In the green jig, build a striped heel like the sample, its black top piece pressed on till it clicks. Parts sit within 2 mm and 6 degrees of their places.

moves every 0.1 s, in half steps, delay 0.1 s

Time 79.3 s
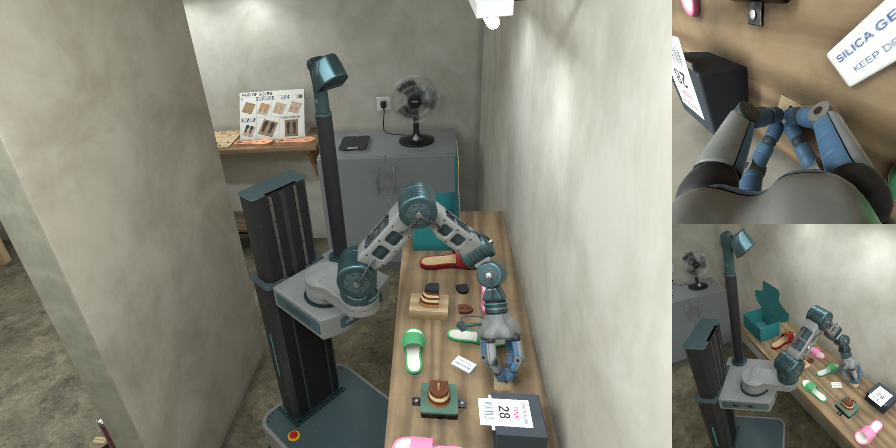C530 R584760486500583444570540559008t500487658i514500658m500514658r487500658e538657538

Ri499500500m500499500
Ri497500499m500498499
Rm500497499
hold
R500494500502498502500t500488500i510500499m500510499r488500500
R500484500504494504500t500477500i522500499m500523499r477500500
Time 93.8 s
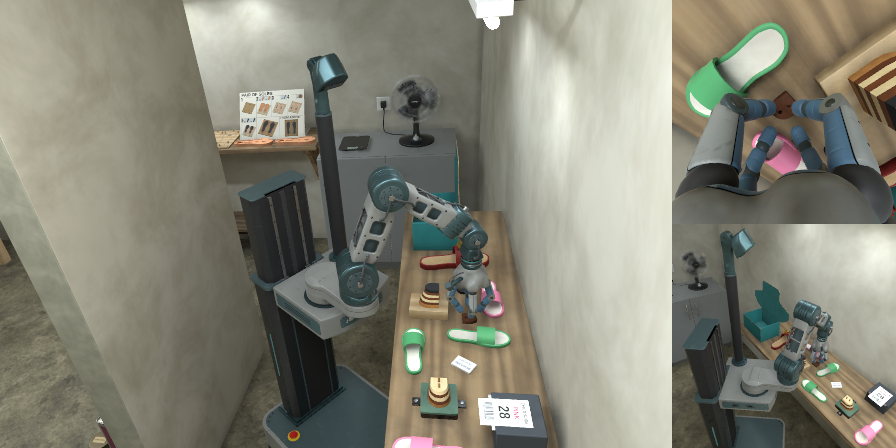C530 R576756549500600500510500599035t500473658i527500658m500527658r472500658e520646543

hold
hold
R500512500500506500500
R500524498500512500500
R500528498502512500500
R500524498502508500500
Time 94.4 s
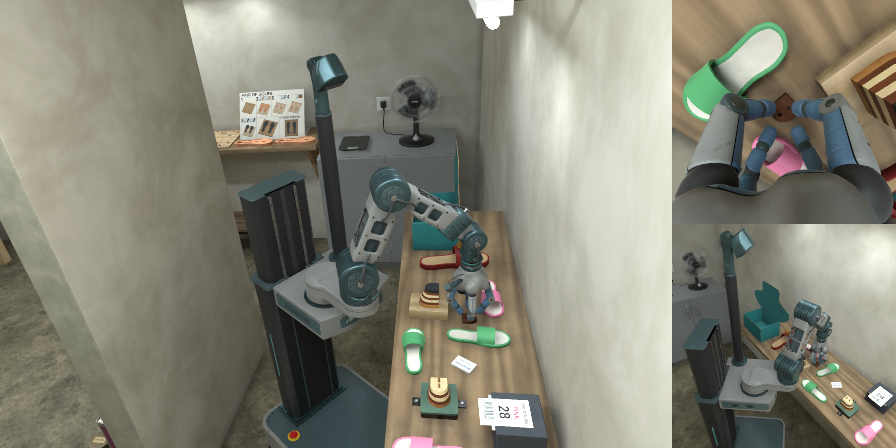C530 R576758549500600500513500599035t500473658i527500658m500527658r472500658e521647544

R500516498
R500508500
hold
hold
hold
hold
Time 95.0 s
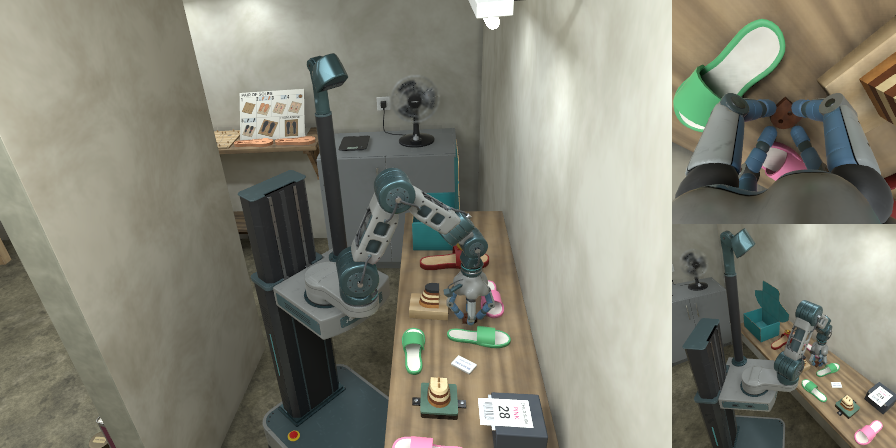C530 R577762549500600501517499598035t500473658i527500658m500527658r472500658e524648544

Rt500506500i495500500m500494500r506500500
R500502500500502500500
Rt500506500i494500500m500494500r506500500
R500506500t500500499i493500499m500499499r500500499
Ri493500499
Ri493500499
Ri493500499
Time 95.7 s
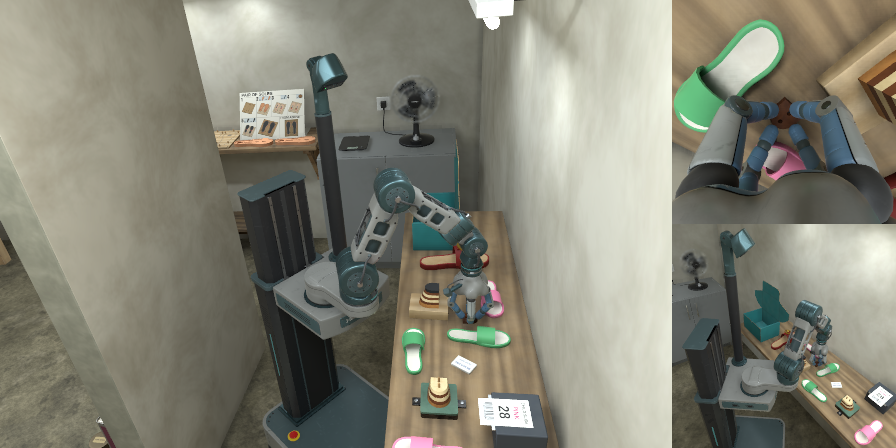C530 R576762549500600501518499598027t500477657i523500658m500523658r475500658e524648544

Ri493500499
Ri493500499r501500500
Ri493500499
Ri493500499
Ri493500499
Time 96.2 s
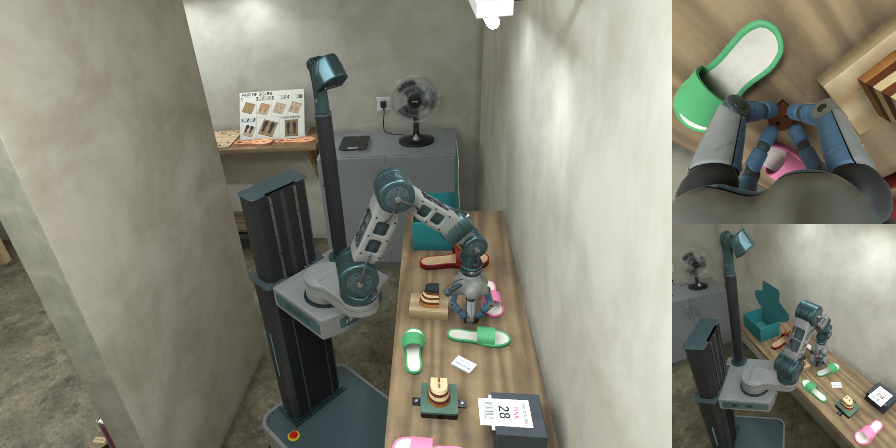C530 R576762549500600501518499598028t500476657i518500658m500523657r474500658e524648544

Rt500503499i493500497m500494498r507500498
Rt500510496i484500491m500484493r517500493
Rt500516492i475500484m500476487r527500486
R502506500t500514493i473500482m500476486r528500485
hold
R502504500
hold
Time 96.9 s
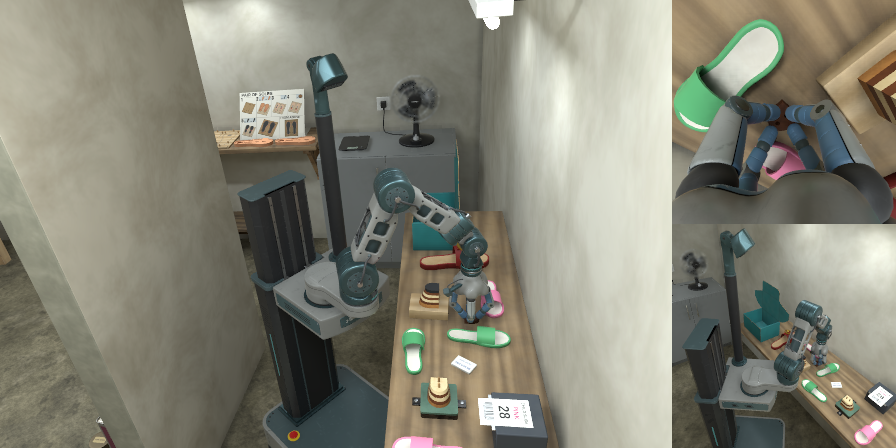C530 R576762549500600501518499598021t500480656i516500658m500520656r474500658e524648544

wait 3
R500488498
R496468496500504500500
R480444476500518492500
R464430452500534482500
R449436426502552472500
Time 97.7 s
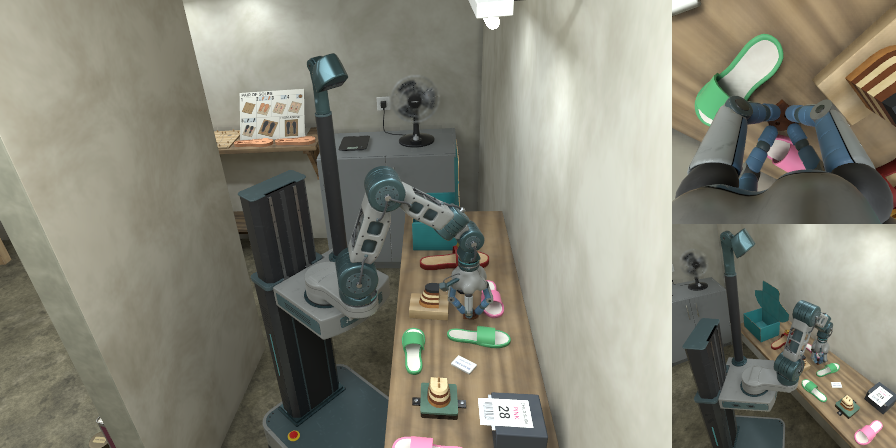C530 R574754546504600500527498596021t500480656i516500658m500520656r474500658e517646542

R441452410504562468500
R439466398506566468500
R443472392506566472500e388498477
R445478386506566482500e416500481
R445482384508566492500
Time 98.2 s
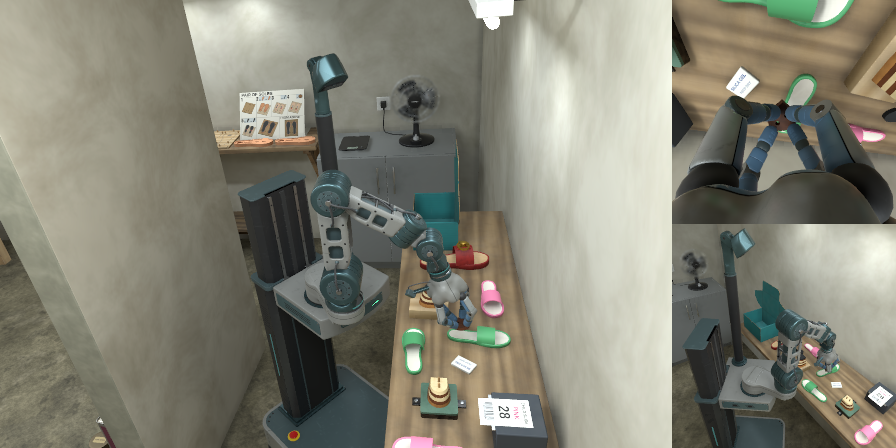C530 R560743520530595494572481567021t500480656i516500658m500520656r474500658e484641535

R447484386512566504500
R447484388514566516500
R449482390518564524500
R453482394520562526500
R459490406518554526500
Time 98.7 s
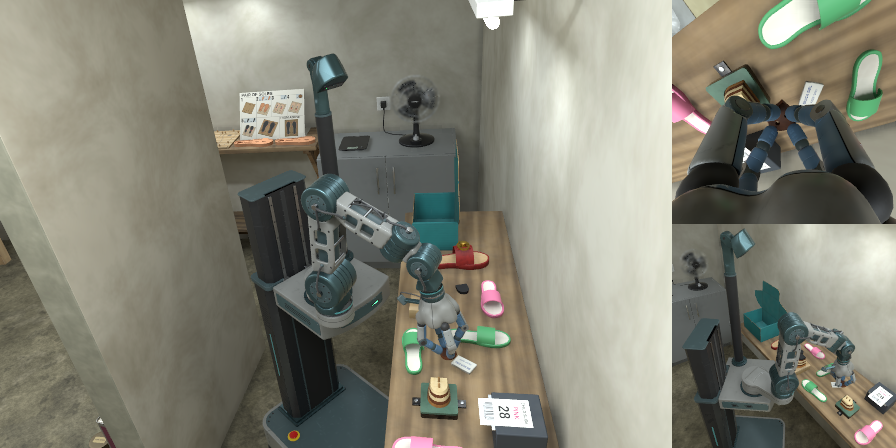C530 R547739493518598491597484518021t500480656i516500658m500520656r474500658e480641530

R467502422516544522500
R480520452510528516500
R492530478504514508500
R498524494
hold
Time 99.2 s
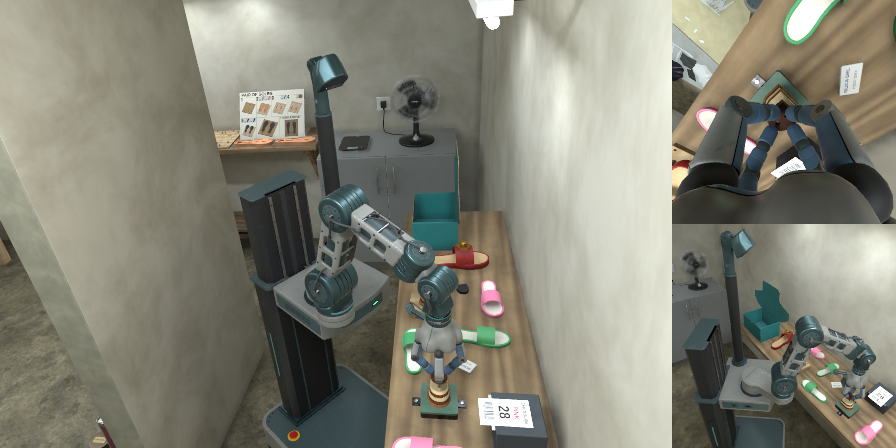C530 R540741476500600501599500483021t500480656i516500658m500520656r474500658e491644520

hold
hold
R502504500
R502508500498502500500
R500510500
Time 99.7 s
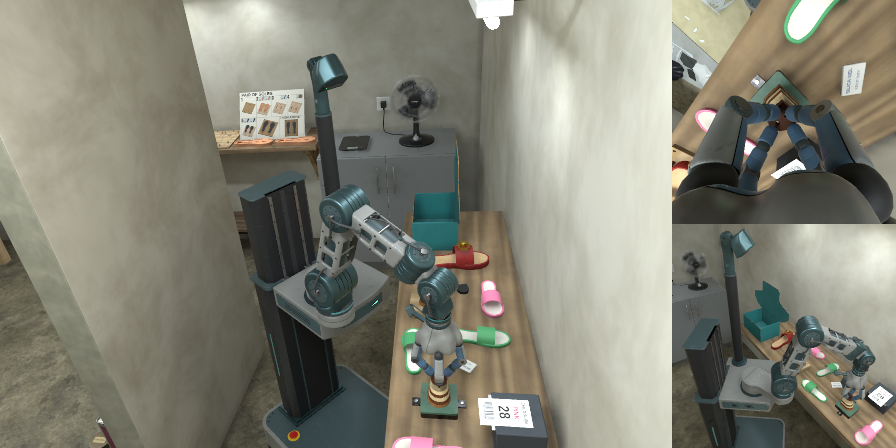C530 R540742476500600500599500483021t500480656i516500658m500520656r474500658e491645519

R500510500
R500514500
R500516500
R500516500
R500512500
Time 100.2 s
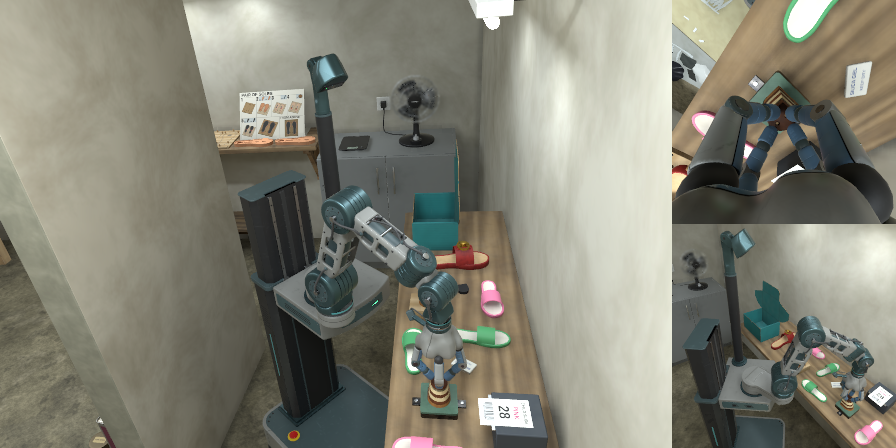C530 R540746476500600499598500482021t500480656i516500658m500520656r474500658e493645518

R500508500
R500502500
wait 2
R500500498t500511494i476500485m500479488r526500487
Rt500503498i490500493m500491495r515500493
R498498498t500494501i507500498m500505500r502500498
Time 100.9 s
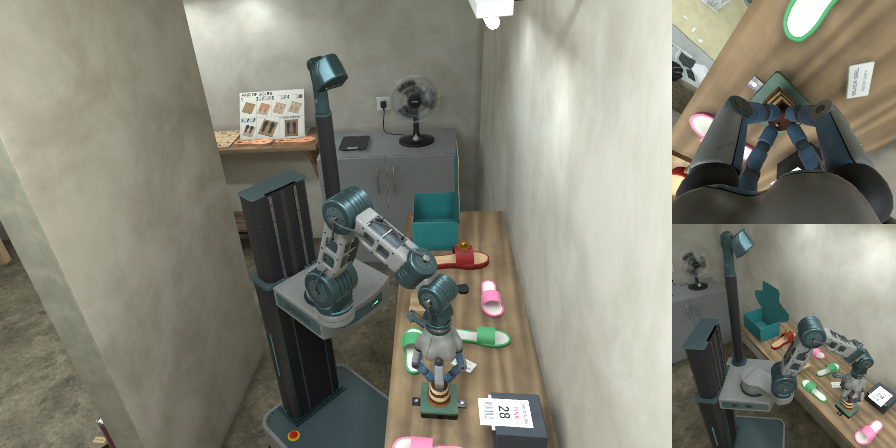C530 R540747476500600499598500482021t500480656i516500658m500520656r474500658e493645518

R498494498t500490502i513500500m500510501r497500500
R500478500t500490502i515500501m500511502r496500500
R502462504500498498500t500495501i510500501m500507501
R510454520498490496500i504500500
R520456540496480492500
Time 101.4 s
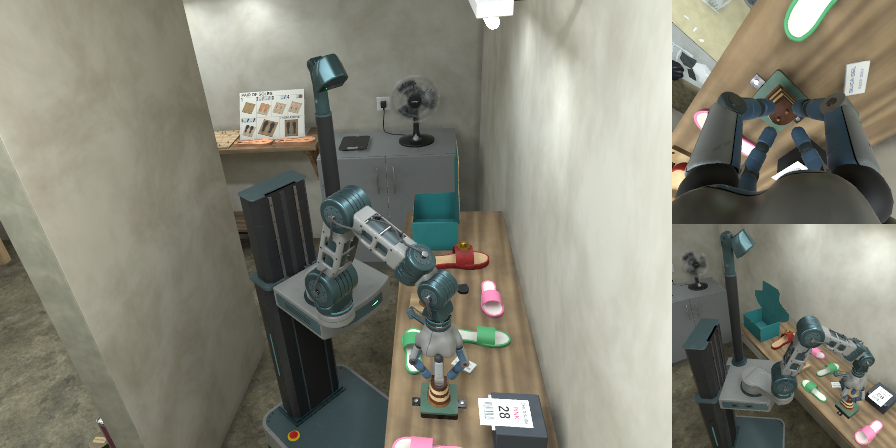C530 R540743476501600499599499483040t500470657i530500657m500529657r471500657e491645519

R535472578492464486500i499500500
R549490608486450480500
R555500622484442476500
R555502624484440472500
R555502622486440472500
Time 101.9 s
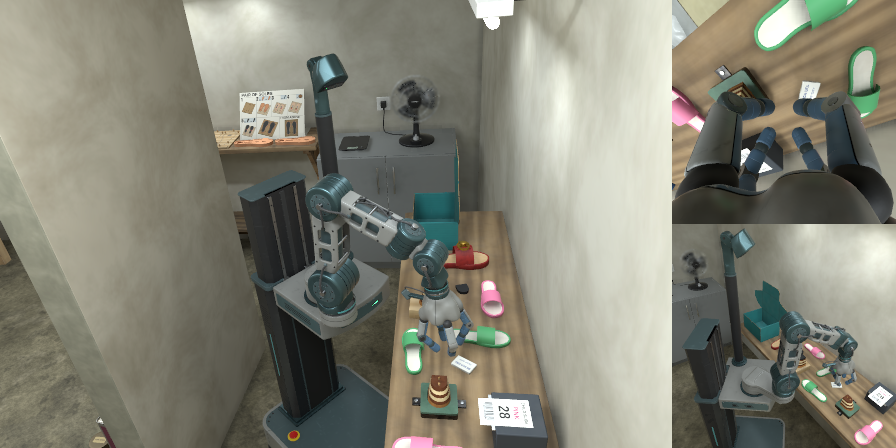C530 R548737494514599493598487513040t500470657i530500657m500530657r470500658e481641532

R557502624488440474500e470500506
R557504624490440480500e496500494
R555504622492440490500e524498492
R557508626492438502500
R557510626492438512500
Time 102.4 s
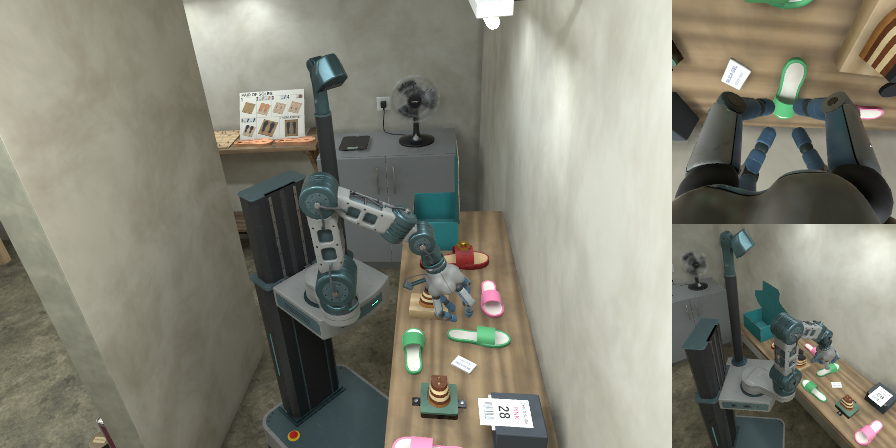C530 R565738530538592497569473567040t500470657i530500657m500530657r470500658e478641534

R553514626492438522500
R549520626490440528500
R539528626488440530500
R531536624486440530500
R521546616488444526500
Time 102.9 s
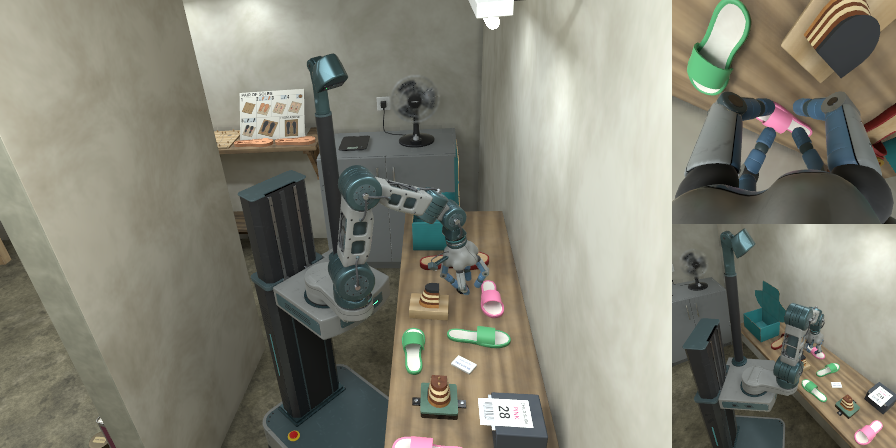C530 R576741560521598505530488595040t500470657i529500657m500530657r470500658e505643543

R513552600490452520500
R505552566494470512500
R504546532498486506500
R502526508
R500508500
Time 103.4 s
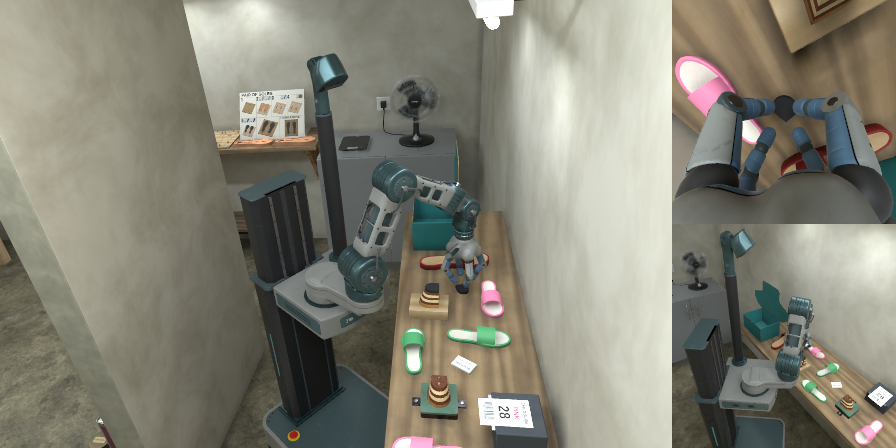C530 R579754585500600500491500600040t500470657i529500657m500530657r470500658e526649558

hold
hold
hold
R500512500
R498524500
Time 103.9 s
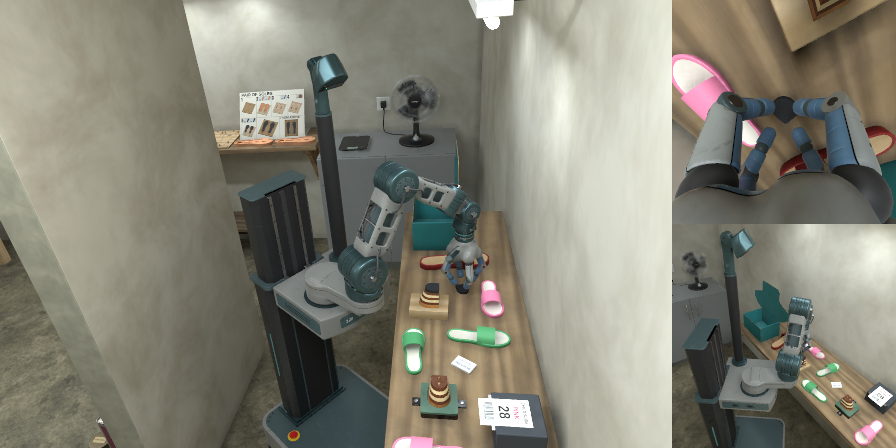C530 R580756585500600501490499600040t500470657i529500657m500530657r470500658e527649559

R498528502498500500500
R498522502
R500516500
hold
R500502500
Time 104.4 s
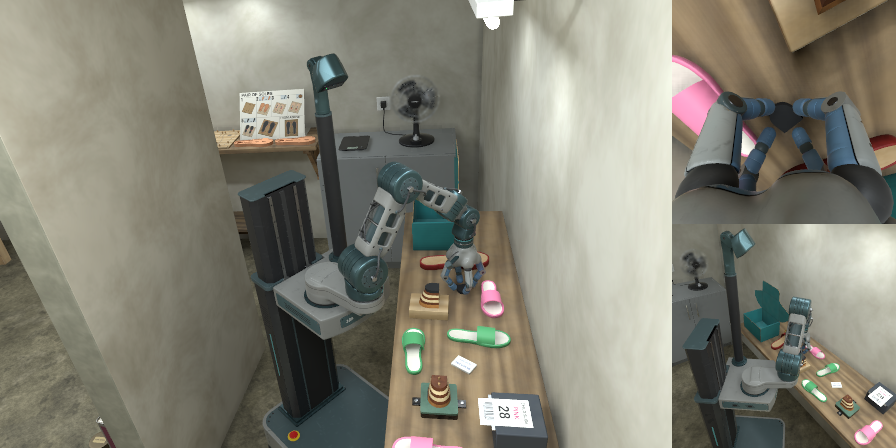C530 R579762585500600500490500600040t500470657i529500657m500530657r470500658e529651560

hold
R500500500
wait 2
Rt500505500i496500500m500496500r505500500
hold
Rt500505500i496500500m500496500r505500500
Rt500505500i496500500m500496500r505500500
R500502500t500499500i496500500m500496500r505500500
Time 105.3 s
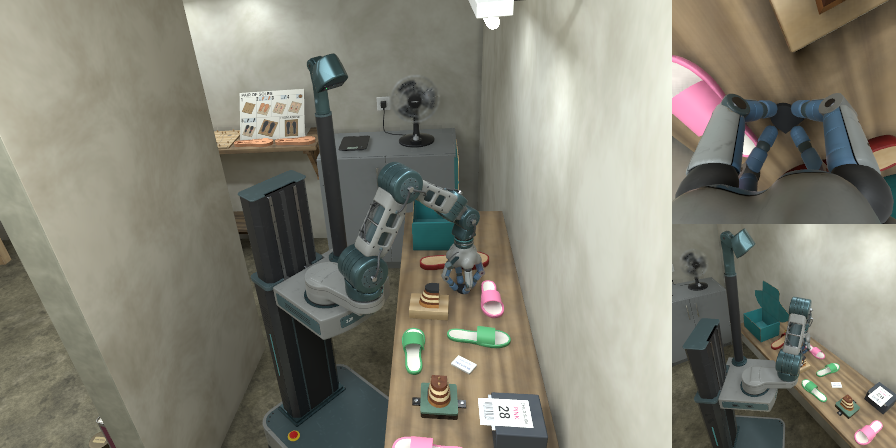C530 R579762585500600500490500600034t500474657i526500657m500527657r474500658e529651560

R500504500i495500500m500501500r505500500
Rt500502499i499500499m500499499r502500499
R500506500t500508498i493500497m500492497r508500496
hold
Rt500506498i492500497m500492497r508500496
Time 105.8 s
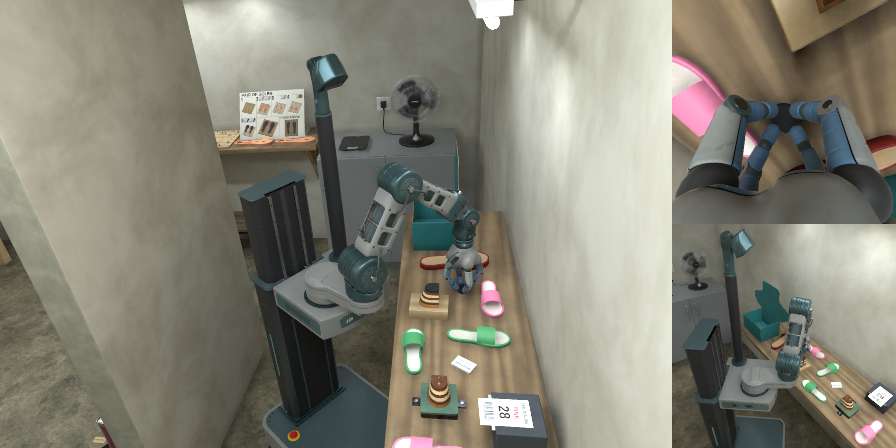C530 R579762585500600500490500600026t500478657i523500657m500523656r480500657e529651560

Rt500504498i493500497m500493497r506500497
Rt500505498i493500497m500492497r507500497
Rt500506497i491500496m500491496r509500496
Rt500507497i490500495m500490495r510500495
Ri489500495m500488495r511500495
R500496500t500508496i488500494m500487494r512500494
R500478498
R500454478502500496500t500510496i486500493m500485493r514500493
R502436444504500492500t500510495i485500492m500484492r515500492
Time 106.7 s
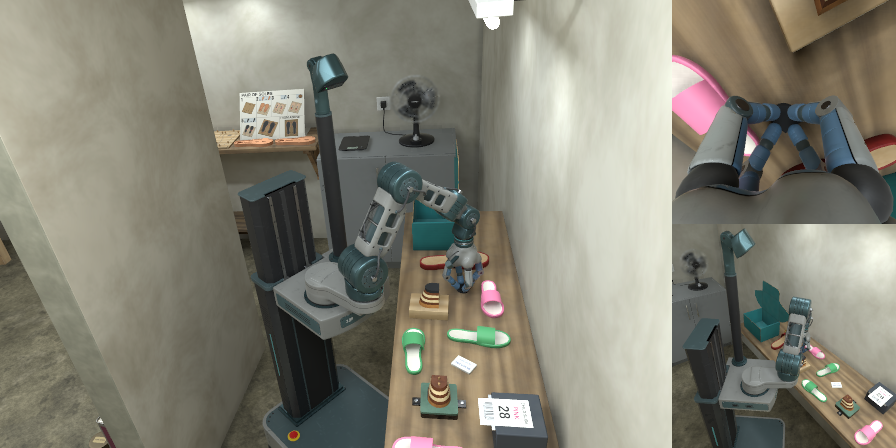C530 R579760585500600500490500600022t500480656i520500656m500521656r482500656e529650560

R499436408506502484500t500511495i483500492m500483492r516500492
R493448384506504476500i482500491m500482491r518500491
R483460374504506470500t500513494i481500490m500481490r519500490
R471468374502508466500t500513493i480500489m500480489r520500489
R459474376500508464500t500514493i479500488m500479488r521500488
